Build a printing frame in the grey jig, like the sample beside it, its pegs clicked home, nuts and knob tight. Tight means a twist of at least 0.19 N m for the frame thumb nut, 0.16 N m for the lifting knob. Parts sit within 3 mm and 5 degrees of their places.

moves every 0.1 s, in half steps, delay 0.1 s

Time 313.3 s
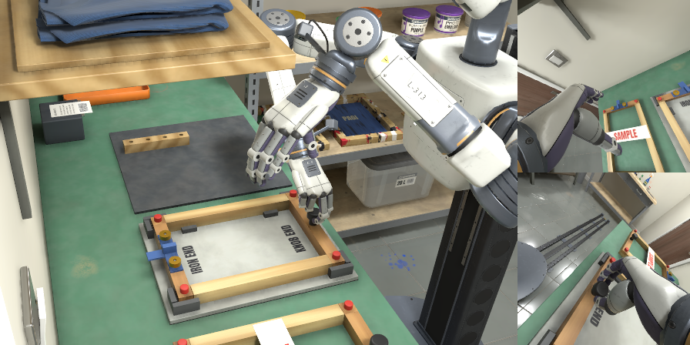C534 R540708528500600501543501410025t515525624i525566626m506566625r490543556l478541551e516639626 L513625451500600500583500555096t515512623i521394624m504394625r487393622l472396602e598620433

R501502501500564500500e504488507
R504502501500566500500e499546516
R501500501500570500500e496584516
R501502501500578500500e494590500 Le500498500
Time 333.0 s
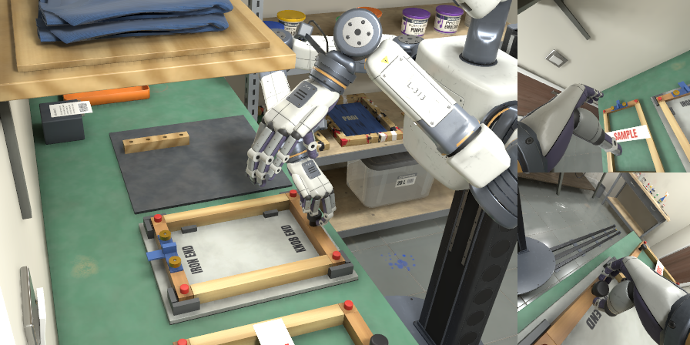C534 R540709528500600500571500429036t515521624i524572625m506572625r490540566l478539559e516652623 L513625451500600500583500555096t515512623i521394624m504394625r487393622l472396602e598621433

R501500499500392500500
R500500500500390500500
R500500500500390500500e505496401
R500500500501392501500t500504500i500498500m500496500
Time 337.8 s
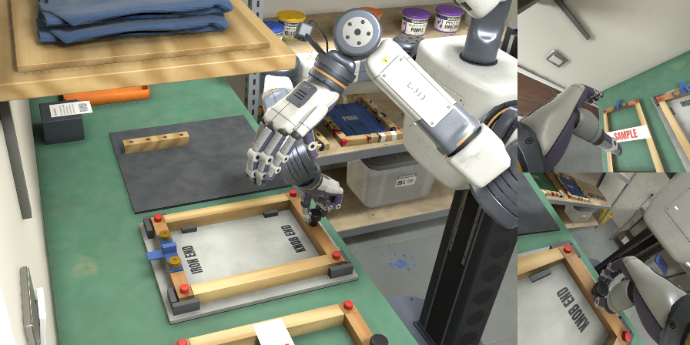C534 R540709528501600500567499575028t516525625i524568626m506567626r490540566l478539560e518649585 L513625450500600500583500555096t515512623i521394624m504394625r487393622l472396602e598620433

Rt500515497i499495499m500496499r500500497l501500497
Rt501518496i499494499m500494498
Rt502521494i499491498m500491497r500500497l501501497
R499500501500498500500t502525492i499489496m500489495r500500497
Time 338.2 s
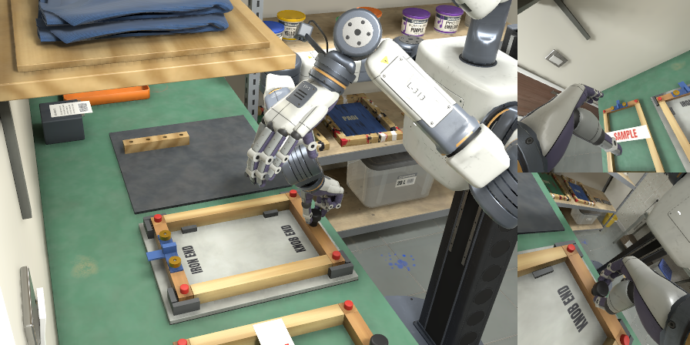C534 R540709528500600500565500576026t515526625i524567626m506567626r490540564l479539557e518648584 L513625450500600500583500555096t515512623i521394624m504394625r487393622l472396602e598621433

Rt501519494i499491497m500491496r500500497l500500498
Rt502520494r500500497l500500498
Rt502522493i498490497m500490496r500500497l500500498
Rt503525492i498489497m500489496l500501498
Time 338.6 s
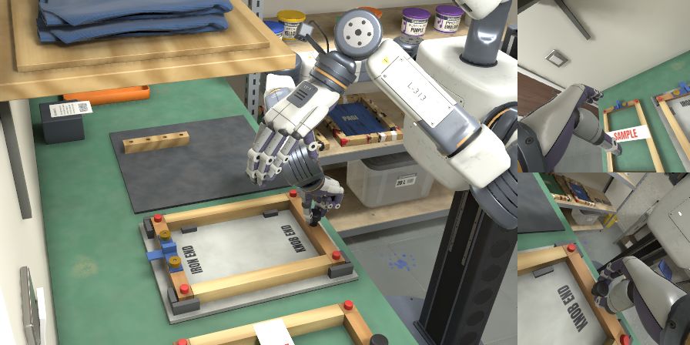C534 R540709528500600500564499577025t515527624i524567625m506566625r490540560l479540555e518648584 L513625450500600500583500555096t515512623i521394624m504394625r487393622l472396602e598621433

Rr500501497l500501498
R499500501500502500500l500501498
R499500501499530501500
R499500501499564501500r499501499l500501499e489508542
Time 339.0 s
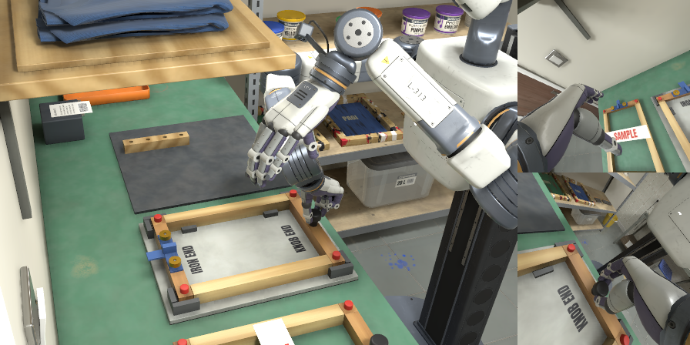C534 R540709528500600500566500576025t515527624i524567625m506566625r490541557l478541552e518648584 L514625450500600500583500555096t515512623i521394624m504394625r487393622l472396602e598621433

R500500503500584500500
R499500501500590500500e488506567
R500500500500592500500
R501500501499590499500e490496581
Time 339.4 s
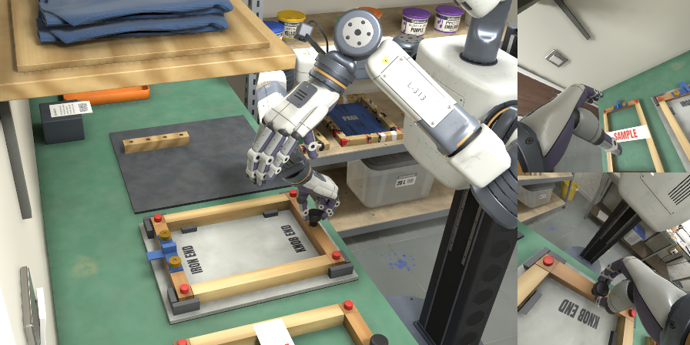C534 R540709528499600500596501527025t514527624i524567625m507567625r490542556l478542551e516650595 L513625450500600500583500556096t515512623i521394624m504394625r487393622l472396602e598620433

R501500501499572499500
R500500500499548499500
R501500499500526500500t508525492m499487495r500501499
R501500499500516500500
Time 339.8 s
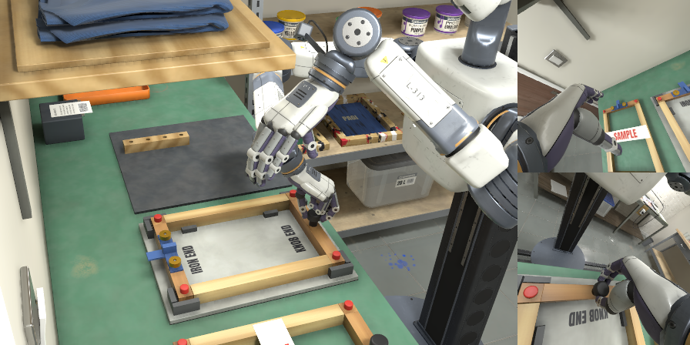C534 R540709528500600500599500484024t511527624i524566625m507567625r490542556l478542551e515650607 L513625451500600500583500555096t515512623i521394624m504394625r487393622l472396602e597621433

R501500499500512500500
R501500499500510500500t510525492
R501500499500510500500
R501500499500510500500
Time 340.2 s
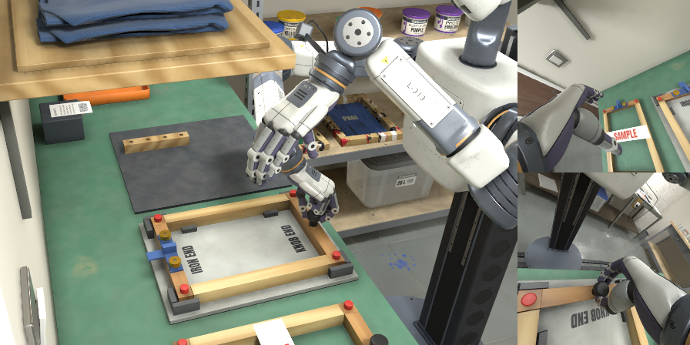C534 R540709528500600500597500476024t512527624i524566625m507567625r490543556l478542551e515650610 L513625451500600500583500555096t515512623i521394624m504394625r487393622l472396602e597621433

R500500500500510500500
R500500500500512500500t511525492
R501500499500512500500
R500500500500498500500
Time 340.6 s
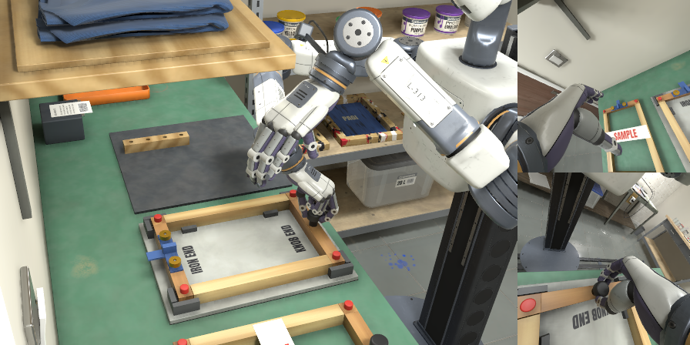C534 R540709528500600500595500470024t512527624i524566625m507567625r490543556l478542551e515650611 L513625450500600500583500555096t515512623i521394624m504394625r487393622l472396602e597621433

Rt512525491i498489497
hold
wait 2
Rt509519495i498491498m499491497
Rt503506499i499497499m500497499
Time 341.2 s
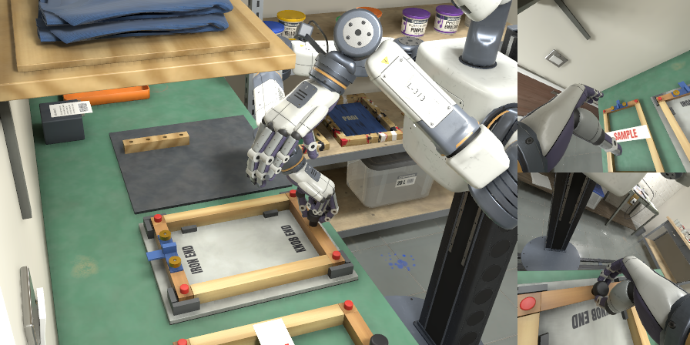C534 R540709528500600500596500472025t513526624i524567625m506567625r490543556l478542551e515650611 L513625450500600500583500555096t515512623i521394624m504394625r487393622l472396602e597621433

Rt500499500i500501500m500501500
Rt500497500i500503500m500503500
Rt501496500i500505500m500505500
Rt502494500i500507500m500506500r500499504l501498503
Rt502496500i500504500m500504500l500499503
Rt501498500i499501500m500501500r500498506l501498505
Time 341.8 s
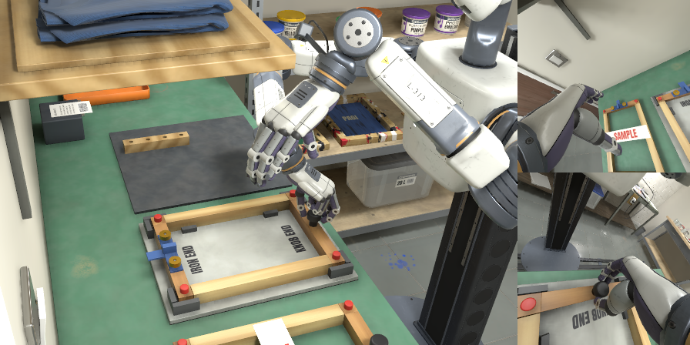C534 R540709528500600500596500472036t514522624i524572625m506572625r490542557l478541552e515650611 L513625450500600500583500555096t515512623i521394624m504394625r487393622l472396602e597621433

Rl500499503
Rr500500502
Rt500501500r500500502l500500502
Rr500500502
Rr500500502
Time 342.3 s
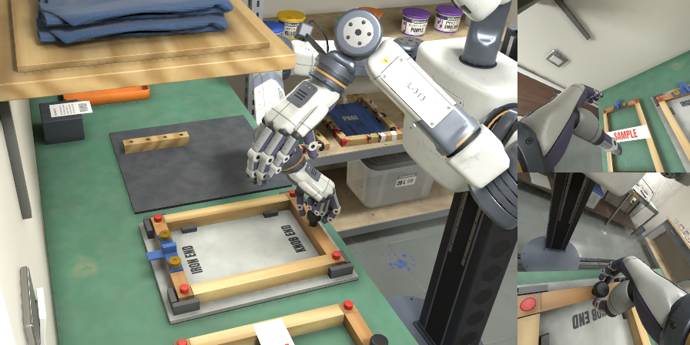C534 R540709528500600500596500472038t515520624i524573625m506573625r490540563l478540557e515650611 L513625450500600500583500555096t515512623i521394624m504394625r487393622l472396602e597621433

Rr500500502l501500502
R500484500r500500502
R500454500500502500500
R506432494500516500500t500489500i500511500m500511500e500462511 Le500500500
R515434487500538500500e502456524
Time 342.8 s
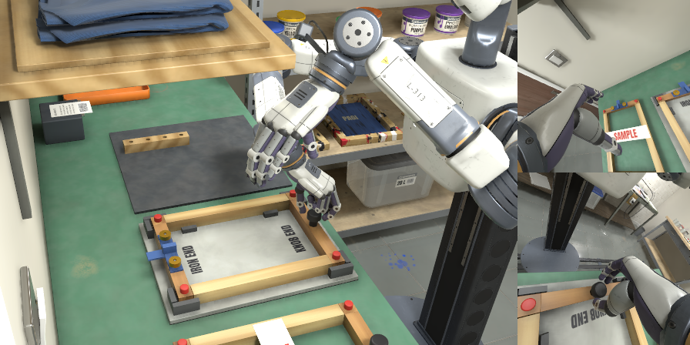C534 R540705528500600500596500471038t515520624i523573625m506573625r490540566l479539559e515648612 L513625450500600500583500555096t515512623i521394624m504394625r487393622l472396602e597621433

R523440483500556500500e504450533
R524446482500564500500
R525448480500568500500
R524450479499568499500
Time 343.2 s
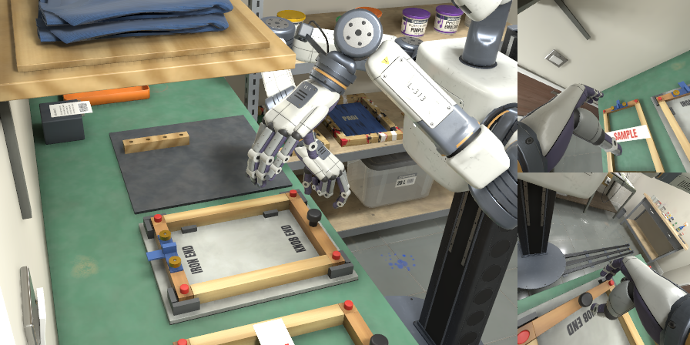C534 R544693525500600501581501441059t515510624i524584625m506584625r490540566l479539559e515638617 L513625450500600500583500556096t515512623i521394624m504394625r487393622l472396602e597621433

R525450480499566499500e517422517
R524452482500562500500
R523458483500554500500
R517466486499544499500
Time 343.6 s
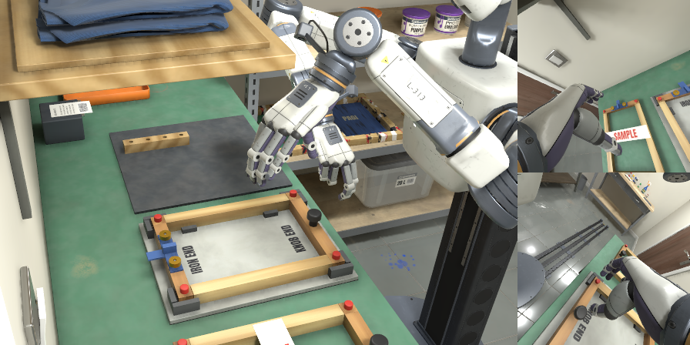C534 R549682521500600500546501411060t515510624i524584625m506584625r490540566l479539559e518623620 L513625451500600500583500555096t515512623i521394624m504394625r487393622l472396602e597621433

R510478490499530499500
R504490496500516500500
hold
hold
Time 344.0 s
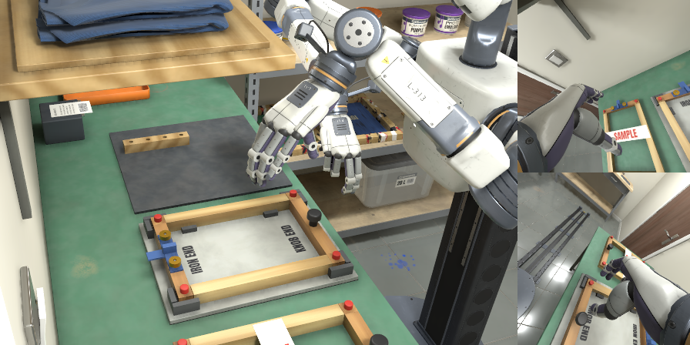C534 R551677519500600500524500403060t515510624i524584625m506584625r490540566l479539559e522614620 L513625450500600500583500555096t515512623i521394624m504394625r487393622l472396602e597621433

hold
R500498500
hold
hold
hold
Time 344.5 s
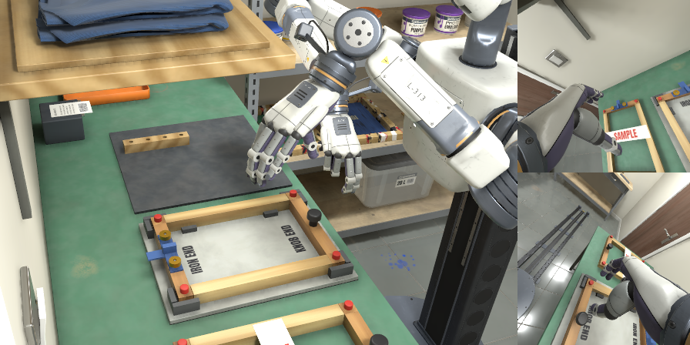C534 R551677519500600500524500403060t515510624i524584625m506584625r490540566l479539559e522613619 L513625450500600500583500555096t515512623i521394624m504394625r487393622l472396602e597621433

hold
hold
hold
hold
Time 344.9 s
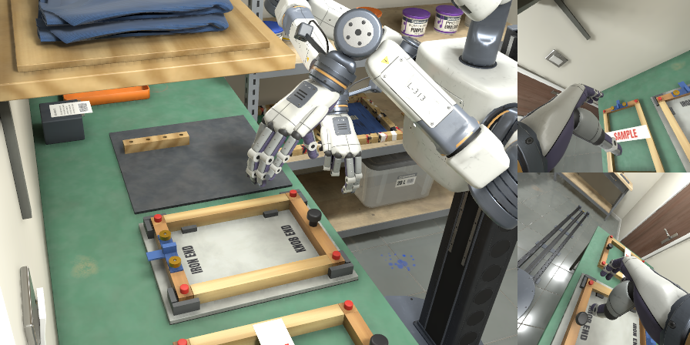C534 R551677519500600500524500403060t515510624i524584625m506584625r490540566l479539559e522613620 L513625450500600500583500555096t515512623i521394624m504394625r487393622l472396602e597621433

hold
hold
hold
hold
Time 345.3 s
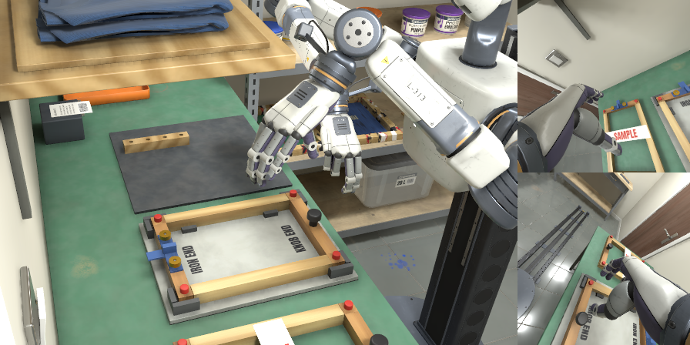C534 R551677519500600500524500403060t515510624i524584625m506584625r490540566l479539559e522613620 L513625450500600500583500555096t515512623i521394624m504394625r487393622l472396602e597621433

done
